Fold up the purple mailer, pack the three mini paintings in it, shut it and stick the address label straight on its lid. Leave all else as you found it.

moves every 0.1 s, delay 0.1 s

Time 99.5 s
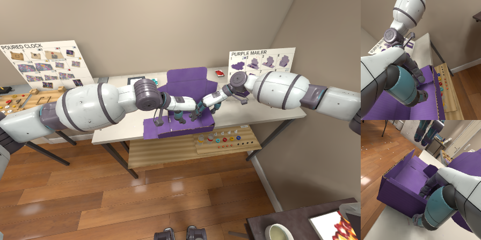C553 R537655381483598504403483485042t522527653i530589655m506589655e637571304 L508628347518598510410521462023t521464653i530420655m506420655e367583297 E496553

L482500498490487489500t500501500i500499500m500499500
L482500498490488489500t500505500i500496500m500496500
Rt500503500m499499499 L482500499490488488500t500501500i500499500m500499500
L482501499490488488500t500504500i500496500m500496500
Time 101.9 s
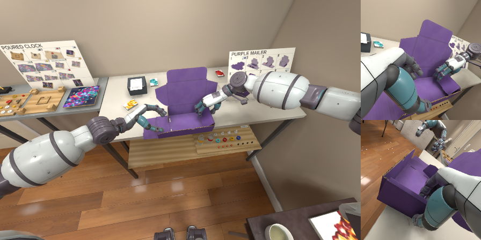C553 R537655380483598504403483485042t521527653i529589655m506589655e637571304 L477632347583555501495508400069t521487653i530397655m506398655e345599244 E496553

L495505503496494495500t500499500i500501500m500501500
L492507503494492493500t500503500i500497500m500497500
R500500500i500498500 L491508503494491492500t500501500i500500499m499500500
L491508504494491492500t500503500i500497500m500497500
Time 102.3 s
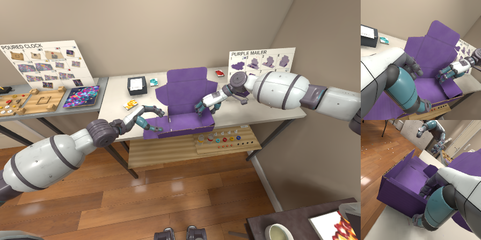C553 R537655380482598504403483485042t522527653i530589654m505589654e637571304 L475633348587549504504502400070t521487653i530397655m506397655e346602240 E496553

L492509504494491492500
Rt500503500 L494506503495493494500
Rm501500500
Rm501500501
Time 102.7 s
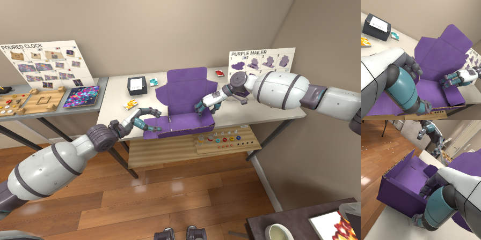C553 R537655380482598504403483485042t522527653i530589654m505589654e637571304 L472636350591541510514493401074t521489653i530395655m506395655e349609233 E496553

Ri500499500
hold
L500501500
Li500499500
Rm499500500 Lt500509501i500490498m500495500
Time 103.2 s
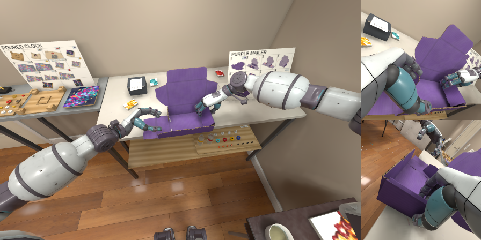C553 R537655381483598504403483485042t522527653i530589654m506589655e637571304 L472636350591541511515493401074t521489653i530394655m506395655e350609233 E496553

Rt499503500 Lt499525498i500477494m500479496
Ri499498500 Lt499541489i500456482m500465489
Lt502545477i500457479m500456481
Rm500499499 Lt501530482i500471483m500469484
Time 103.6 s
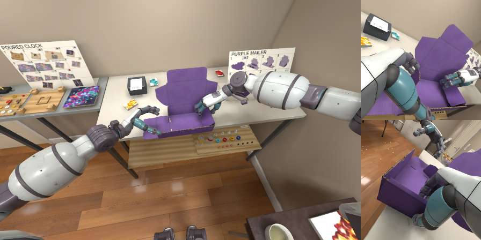C553 R537655381483598504403483485042t521527653i530589655m505590655e637571304 L472636350591541511515493401118t520512652i530371649m506376651e350609233 E496553

Rt500502500i500498500 Lt500516487i500486490
Lt502510492m500490493
hold
Lt501502497
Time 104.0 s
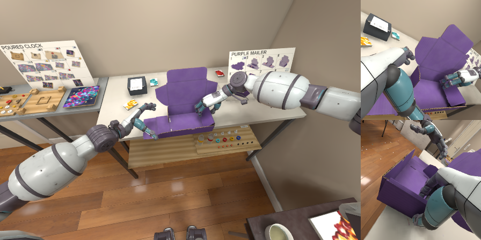C553 R537655381483598504403483485042t521527654i529589655m505589654e637571304 L472636350591541511515493401119t521543633i530341631m506344635e350609233 E496553

Lt500501498
L506509502
Rm501500500 L516527505
Ri501499500 L523540507500499499500
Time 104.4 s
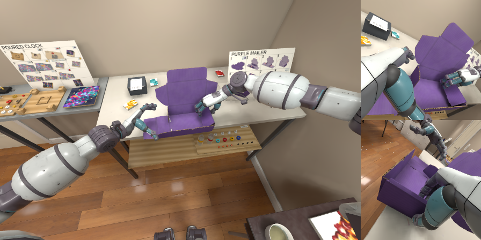C553 R537655381483598504403483485042t521527654i529589655m505589654e637571304 L474639351591541511515493401119t522545630i530340631m506339631e351611233 E496553

L524542509
L518533513
L507519520
Rt501502499 L501509524
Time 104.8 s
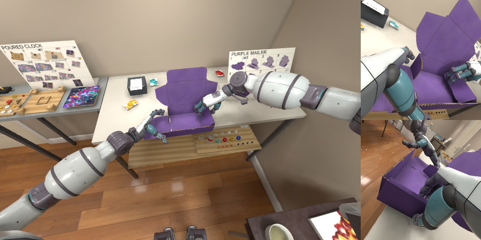C553 R537655381483598504403483485042t521527654i530589655m506589654e637571304 L482654355591540511515493401119t522545630i530340631m506339631e362623235 E496553

Rm499500500 L501504523
L507504517t498499500e507503516
L513503510
L517502505t498499500
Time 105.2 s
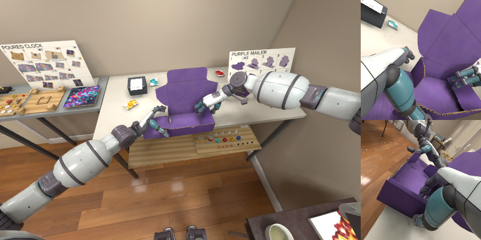C553 R537656381483598504403483485042t521527653i530589655m506589654e637571304 L484655364591540511515493401119t522545630i530340631m506339631e364623244 E496553

Ri499499499 L517500503
L511499502t501500500i500504504m500504504
L504499501t501498501i500502501m500501500
L499498500t502496503i500503501m500502500
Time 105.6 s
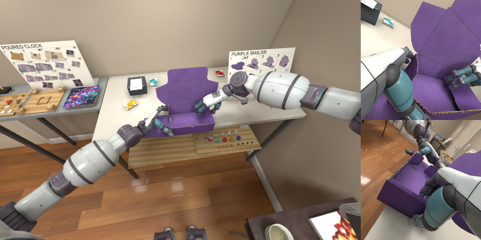C553 R537655381483598504403483485043t521525653i529589654m505589654e637571304 L489655365591540511515493401119t520545630i530342632m506341633e369627246 E496553

L498498500t501496503
Rt501504500 L497499500i500502502m500501501
L497499500i500503502
Rt501504500 L498499499
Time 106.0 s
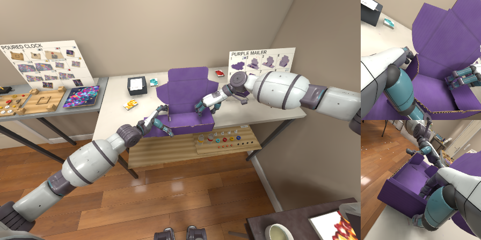C553 R537655380483598504403483485043t522526653i529589654m505589654e637571304 L488655365591540511515493401119t520542631i530342632m506342633e368627245 E496553

Rt500504500 Li500503502
Ri501498500
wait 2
Ri500498500
L500499500
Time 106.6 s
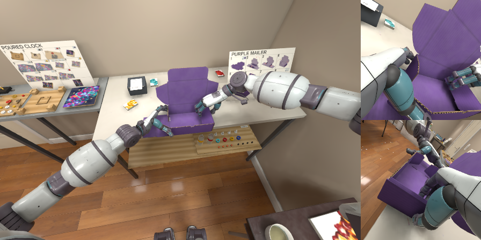C553 R537655380483598504403483485042t522527653i530589654m505589654e637571304 L488655365591540512516493401119t520542632i530343633m506342633e368627245 E496553

hold
Ri500498500 L500499500
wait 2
Rt500502499
Li500503502
L501500500
L502499500m500501501
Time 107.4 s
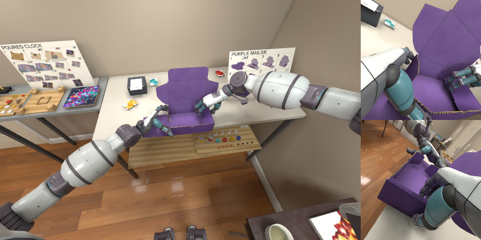C553 R537655380483598504403483485041t522527653i530589655m505589654e637571304 L488654365591540512516493401119t520542632i530343633m506342633e368627245 E496553

L503499500t500499501
hold
L502500499
Rt500504500i499500500
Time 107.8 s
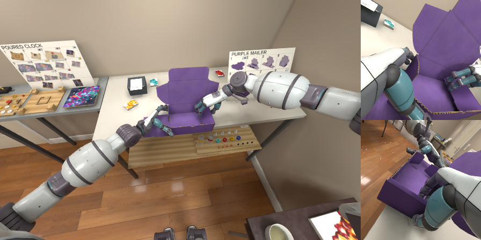C553 R537655381483598504403483485042t521526653i530588655m505589654e637571304 L488654365591540512516493401119t520542632i530343633m506343634e369627245 E496553

hold
Lt500498501i501504503
Lt500497502m500501500
Li501505503
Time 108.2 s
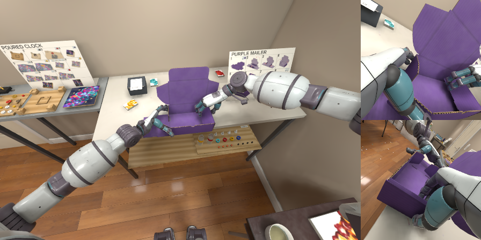C553 R537655380483598504403483485042t521526653i529589655m505589654e637571304 L489654364591540512516493402119t520542632i530344633m506343634e369628245 E496553

Ri501500500 Lt500496503i501506504m500501501
Rt500505499 Lm500501501
Lt500495503i500507504m500502501
Lt500494504i500507504m500502501
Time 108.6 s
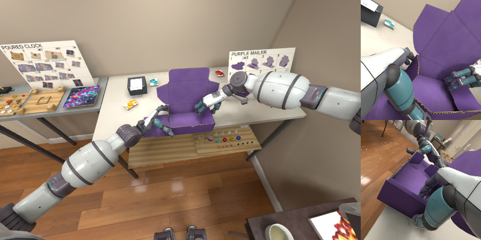C553 R537655380483598504403483485043t521526653i530589655m505589654e637571304 L488654364591540512516493402119t520541632i530345634m506344635e369628244 E496553

Li500508504m500502501
Lt501495504
Rt500506500 Lt501495503i500506504m500501501
Lt501494504i500506504m500502501
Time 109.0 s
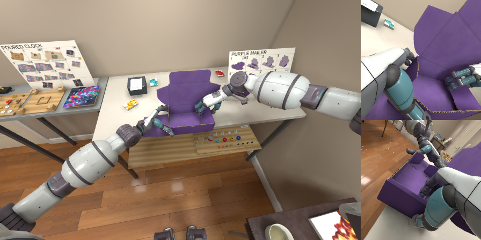C553 R537655381483598504402483485043t521526653i530589655m505589654e637571304 L488654364591540512516493402119t519538634i530348636m506347636e369628244 E496553

Lt501494504i500507505m500502502
hold
R500501500500500498500t500503499m500497500 Lt501495503i500507504m500502502
R501502500501501495500t501509498i500496499m500499500 Lt501495503i500507504m500503502
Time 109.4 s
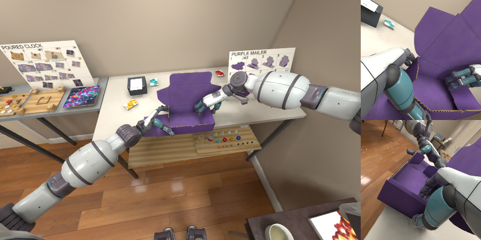C553 R537655381483598504402483485043t521526654i530589655m505589654e637571304 L488654364591540512516493401119t519536636i530349638m506348637e369628245 E496553

R502503500501501493500t501517497i500490498m501496499
R502504499501501492500t502527494i499484496m501494498
R502503499502501492500t503528493i499483496m500493498 Lt501496503m500502501
R501503499502501492500t504526492i500486496m500493498 Lm500503501
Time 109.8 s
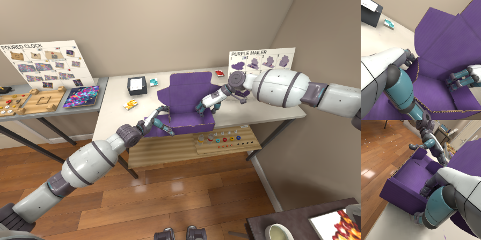C553 R539656381492600505401493487031t521533653i530582653m506585653e637568305 L488654364591540512516493401119t519535637i530350638m506349639e369628244 E496553

R500504499501501494500t504523493m500494499
R499505499t503520494i500492498m500495499 Li500506503m500503502
R500506499
R501507499500499501500t503519494i499491498m500497500
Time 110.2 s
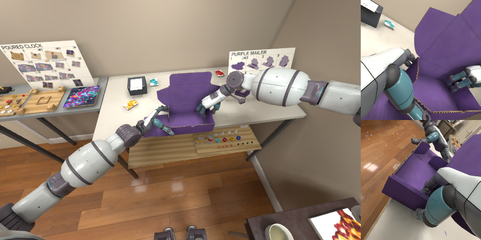C553 R541658381500600507401501488013t521543651i530574651m506577651e637566307 L488654365591540512516494401119t519535638i530350639m505350639e369627245 E496553

Ri500489497m500497500 Lt502496503i500506503m500503502
R500507500t503518494m500497500 L503501501m500504502
Rt503518494i500489497m500497499
R500507500t503519494i499489497m500497499
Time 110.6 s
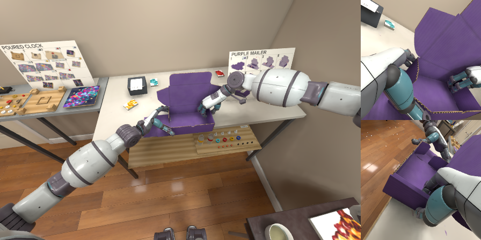C553 R541658381499600507401500488008t521545650i530573652m506575652e637567306 L488654365591540512516494402119t520534639i530351639m505351640e369628245 E496553

Rm500497499
R500507501t503518494
Ri500489496m500497499 Lt501496503i500506503m501505502
hold
hold
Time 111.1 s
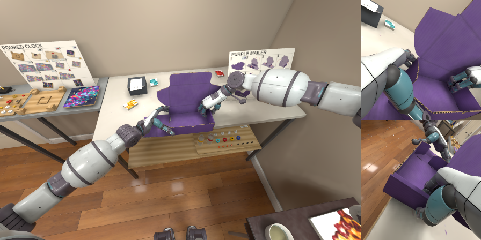C553 R542658382499600507401500488007t521546650i529573652m506574651e637567307 L488654365591540513516494402119t520534639i530351639m505351640e369628245 E496553

R500507501 Lt501497502i500506503m500505502
Lt501497502
Lt501497502
Lt500496502i500505503m501504503
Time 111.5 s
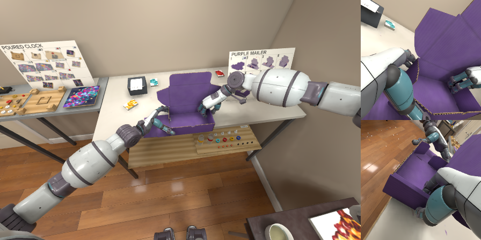C553 R542658382499600507401500488007t521546651i530572652m506574651e637567306 L488654365591540513517494402119t520531642i530353641m505353641e369628244 E496553

Ri500490497m500496499 Lt500495502i500505503m501505503
Lt500494503i500506504m501506504
L502501499t500493503i500508504m501508504
L503502498t500492504i500509504m501509504
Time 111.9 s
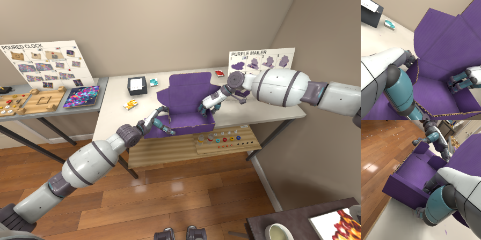C553 R542658382499600507401500488007t521546651i530572652m506573652e637567306 L488654365591540513517494402119t520529642i529355642m505354643e369628245 E496553

L505502498t500496502i500504502m500504502
L506502497t500501499i500499499m500499499
Rm501496498 L506502497i500499500m500500499
L505502498i500499500m500499499
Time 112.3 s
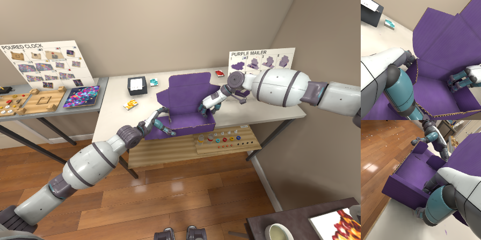C553 R542658382499600507401500488007t521545651i530572652m506573652e637567306 L489654364591540513517494402119t519529643i529355643m505354644e370629243 E496553

L505501498t501499501i500502501m500501501
L505502497i500502500m500501500
L505502497t501502500i500500499m500499498
Rt503517494i499492497m500495497 L504502498t501506495i501495494m500494493
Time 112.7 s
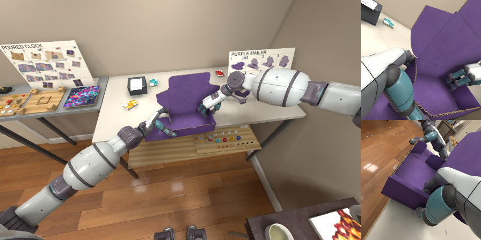C553 R542658382499600507401500488006t521545651i530571652m507573651e637567306 L490654363591540512516493402119t520530642i529353641m505353643e370630243 E496553

L496501497t501509490i501488490m500492492
L482499496499501501500t502510488i501487487m500488489
Rt504518494i500490497m500493497 L474492488t502506492i500491493m500492494
L477481475500502500500t502506492i500497498
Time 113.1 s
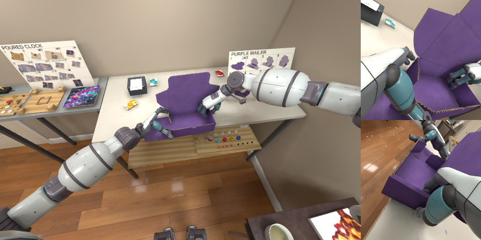C553 R541658382499600507401500488006t521546650i530571652m507573651e636567306 L487654361591540512516493401119t520539634i530343632m505345634e367627242 E496553

L484469474t502505496i500500502
L488456487500502500500t501504497e475473497
L492462497e481476506
L496481502e490486506
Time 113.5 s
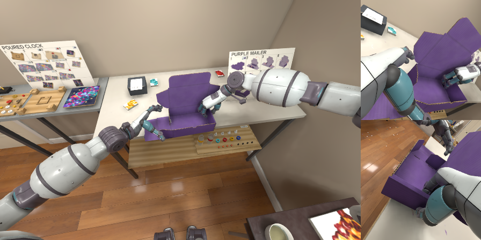C553 R542658382499600507401500488006t521545651i530570652m506573651e637567307 L479639352591541510514493401119t520543631i529340630m505340631e357618236 E496553

Lt501501499
L500500501
Li501501500
hold
hold
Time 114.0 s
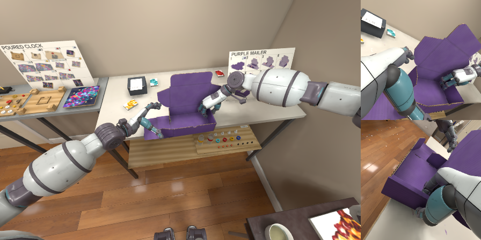C553 R542658382499600507401500488005t521545651i530570652m506572651e637567306 L478637352591541509513493401119t521544630i529340630m505340631e354614237 E496553

L500500502
hold
Rt503518494i499492497m500493496
hold
Li502500501
Li501500500
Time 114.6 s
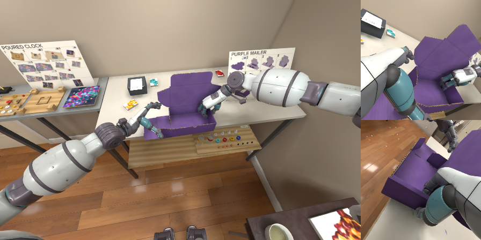C553 R542658382499600507401500488005t521545651i530570652m506572650e637567306 L478637352591541509513493401119t521544630i529341630m505340631e354614237 E496553

Lt520488509i501497499m500498501
Lt559454513i503492497m501490502
Lt581412499i504485492m501478498
Lt565379470i504486491m501474493
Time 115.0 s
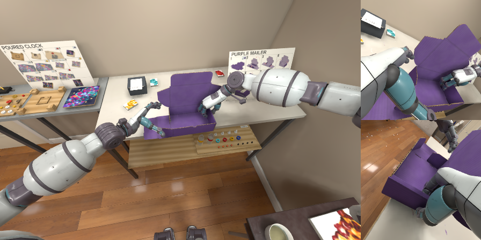C553 R542658382499600507401500488005t521545651i529570652m506572650e637567307 L478637352591541509513493401119t531539635i530339630m505338631e354614237 E496553

Ri500491497m500492496 Lt510374451i504491493m500481492
Lt471407458i504497497m500493497
Lt465452478m500502503
Lt478485497i501510508m500508508
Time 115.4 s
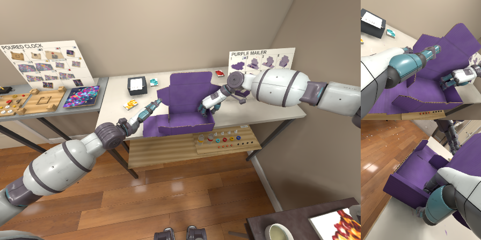C553 R541658382499600507401500488004t521547651i530571652m506571650e637567307 L478637352591541509513493401052t597389597i535323620m506310624e354614237 E496553

Lt496499502i499536518m500528518
Lt503505505i498557514m500556519
Lt506507505i498559504m501566505
Lt505506503i499537495m501554494
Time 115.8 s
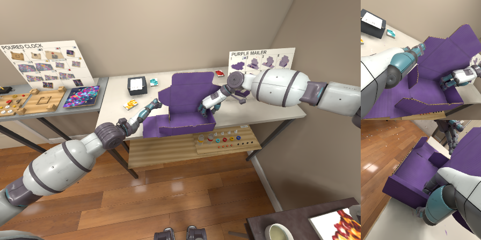C553 R541658382499600507401500488004t521546651i530569652m505572650e637567307 L478637353591541509513493401008t578376594i535355637m506339644e354614237 E496553

R500506500t506519494i500494498m501490495 Lt504504502i500518496m500529491
Li500512497
Lt501501501i500513496
L499501500500501501500i500512495
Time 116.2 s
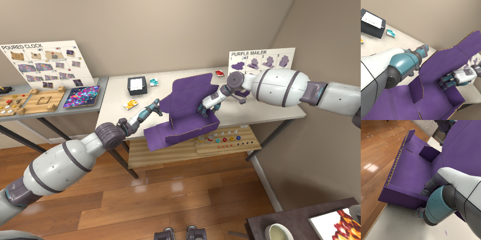C553 R541658381499600507401500487005t519545651i530568652m506574651e637567306 L478637352591541509513493401000t584382598i533393632m507394638e354614237 E496553

Rt507519494i500496499m500488495 L491502498503504507500i500509496
L483503497507507513500
L478504497508508516500
L477505496508509516500i500501500
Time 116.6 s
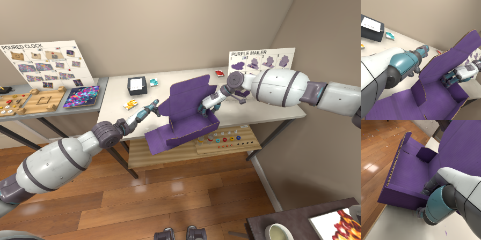C553 R541658381499600507401500487005t519546651i530568652m506575651e637567307 L475638352587549507508499400000t584382598i533404627m507394638e350608239 E496553

L479504494508509516500i500496502
L483502491508509516500i500494502
L490500483507509516500i500495502
Rt508518494i499495498 L496499475507509516500
